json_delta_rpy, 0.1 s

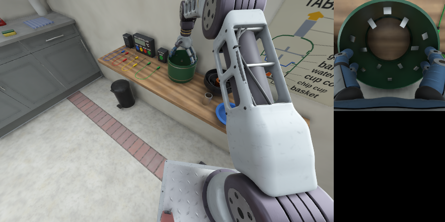R 972 191 128, 0 1 -100, 48 88 1, 126, tips 19 -85 138, 18 84 140, -18 84 140, -18 -85 139. Camera 247 199 559, 56 7 -82, 13 -99 0

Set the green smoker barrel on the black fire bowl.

{"arm": {"position": {"x": 0.0, "y": 0.1, "z": 0.0}, "thumb": {"thumb_x": 0.0, "thumb_y": -3.3, "thumb_z": -3.3}, "index": {"index_x": 0.0, "index_y": 3.7, "index_z": -3.3}, "middle": {"middle_x": 0.0, "middle_y": 3.7, "middle_z": -3.3}, "ring": {"ring_x": 0.0, "ring_y": -2.9, "ring_z": -3.1}}}
